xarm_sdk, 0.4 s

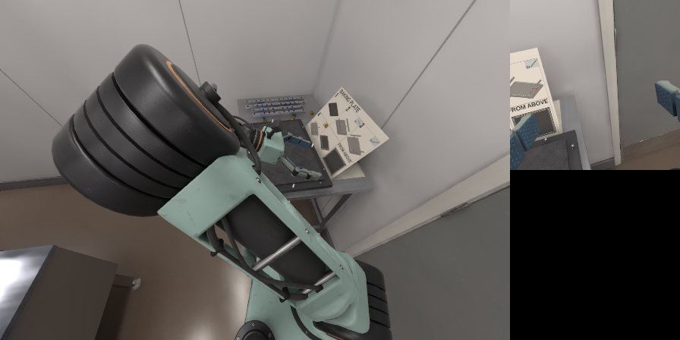R 383 44 309, 13 -93 -35, -98 -18 12, 138. Base. Head 12 52. Camera -7 150 715, 60 13 -79, 21 -98 0
arm.set_servo_cartesian([382.6, 43.9, 308.9, 161.5, -68.2, -62.1])
arm.set_gripper_position(850)
base.move(0.0, 0.0, 0.0)
head.move(12.0, 52.0)

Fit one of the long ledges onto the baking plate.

arm.set_servo_cartesian([382.6, 44.2, 309.0, 161.5, -68.2, -62.1])
base.move(-1.2, 33.4, -1.4)
